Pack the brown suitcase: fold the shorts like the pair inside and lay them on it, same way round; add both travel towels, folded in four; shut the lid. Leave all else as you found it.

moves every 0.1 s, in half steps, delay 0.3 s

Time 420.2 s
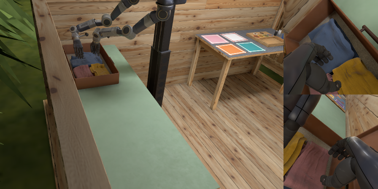C535 R388750735509597478537476410055t515512624i521582626m504582625r488582622l472584610e442683780 L422750752506599484538483409055t515488624i521418625m504418625r488418621l473419611e493676700

R520434522500524500500 L530462439516496506500
R518436522498524500500 L530468441516496506500
R512440521496528502500 L528480440514498505500
R510444521494530503500 L526488442512498505500
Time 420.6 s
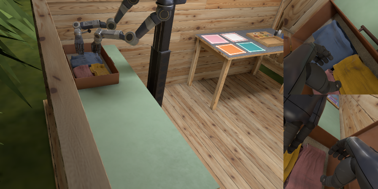C535 R391741739507597477526476407055t515512624i521582626m504582625r488582622l472584610e452691782 L425744744503600491540491409055t515488624i521418625m504418625r488418621l473419611e500683688

R510444519492530503500 L528490444510496505500
R510446517492530503500 L528492444508496505500
R509446515489530505500 L528494444508496505500
R509446515489532505500 L530494445508496503500
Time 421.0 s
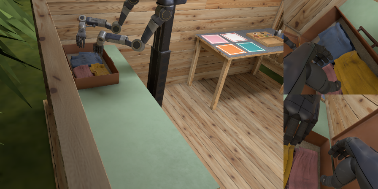C535 R393728743500596473506473404055t515512624i521582626m504582625r488582622l472584610e463698784 L431739731499600502543503410055t515488624i521418625m504418625r488418621l473419611e512691679

R511448515489532505500 L530494445508496503500
R511450515489530505500 L527494446510496505500
R509450515491530505500 L527494446510496505500e537510492
R509450515491532505500 L529494447508496505500
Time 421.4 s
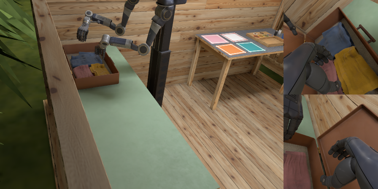C535 R394716747490594467484466407055t515512624i521582626m504582625r488582622l472584610e472701784 L437738719495600508545510411055t515488624i521418625m504418625r488418621l473419611e523696676

R509452513490532503500 L529496449508498505500
R507454511490532503500 L529496449508498503500
R507456511489532505500 L529498449508496503500
R507458511489530505500 L529498451508496505500
